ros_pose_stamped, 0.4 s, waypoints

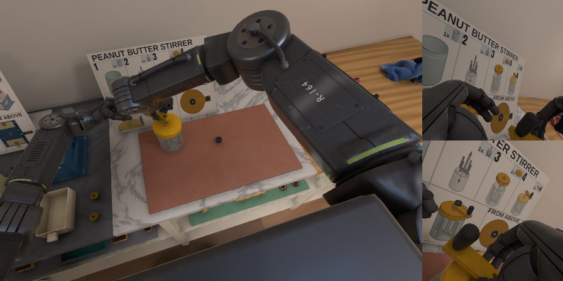R 572 12 177, 1 0 -100, 82 -57 1, 17, tips 13 23 105, 20 53 106, 5 53 105, -9 36 47, -18 35 43. L 611 104 181, -29 -92 -26, -95 30 0, 38, tips 13 -14 104, 20 -65 105, 5 -65 105, -8 -34 55, -18 -33 50. Base. Head -17 57. Camera 122 -19 676, 52 -16 -84, -29 -96 0
right_pose: {position: {x: 0.5724, y: 0.0123, z: 0.1766}, orientation: {x: 0.887, y: 0.462, z: 0.002, w: 0.002}}
right_gripper: {position: 0.0173}
right_thumb: {thumb_x: 0.0128, thumb_y: 0.0233, thumb_z: 0.1047}
right_index: {index_x: 0.0200, index_y: 0.0532, index_z: 0.1057}
right_middle: {middle_x: 0.0047, middle_y: 0.0530, middle_z: 0.1049}
right_ring: {ring_x: -0.0088, ring_y: 0.0358, ring_z: 0.0467}
right_little: {little_x: -0.0185, little_y: 0.0352, little_z: 0.0429}
left_pose: {position: {x: 0.6107, y: 0.1041, z: 0.1806}, orientation: {x: 0.468, y: -0.640, z: 0.359, w: 0.493}}
left_gripper: {position: 0.0381}
left_thumb: {thumb_x: 0.0126, thumb_y: -0.0140, thumb_z: 0.1043}
left_index: {index_x: 0.0196, index_y: -0.0647, index_z: 0.1050}
left_middle: {middle_x: 0.0052, middle_y: -0.0646, middle_z: 0.1051}
left_ring: {ring_x: -0.0085, ring_y: -0.0336, ring_z: 0.0555}
left_little: {little_x: -0.0182, little_y: -0.0330, little_z: 0.0504}
base: {forward: 0.0000, left: 0.0000, turn_left: 0.000}
head: {pan: -0.296, tilt: 0.996}

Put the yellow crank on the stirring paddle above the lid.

right_pose: {position: {x: 0.5725, y: 0.0123, z: 0.1646}, orientation: {x: 0.887, y: 0.462, z: 0.004, w: 0.002}}
right_gripper: {position: 0.0026}
right_thumb: {thumb_x: 0.0141, thumb_y: 0.0367, thumb_z: 0.1008}
right_index: {index_x: 0.0186, index_y: 0.0464, index_z: 0.1037}
right_middle: {middle_x: 0.0046, middle_y: 0.0463, middle_z: 0.1022}
right_ring: {ring_x: -0.0090, ring_y: 0.0360, ring_z: 0.0464}
right_little: {little_x: -0.0182, little_y: 0.0352, little_z: 0.0428}
left_pose: {position: {x: 0.6107, y: 0.1040, z: 0.1806}, orientation: {x: 0.468, y: -0.640, z: 0.359, w: 0.493}}
left_gripper: {position: 0.0382}
left_thumb: {thumb_x: 0.0127, thumb_y: -0.0138, thumb_z: 0.1043}
left_index: {index_x: 0.0196, index_y: -0.0639, index_z: 0.1055}
left_middle: {middle_x: 0.0050, middle_y: -0.0650, middle_z: 0.1049}
left_ring: {ring_x: -0.0085, ring_y: -0.0337, ring_z: 0.0561}
left_little: {little_x: -0.0180, little_y: -0.0330, little_z: 0.0506}
base: {forward: -0.0001, left: -0.0001, turn_left: 0.000}
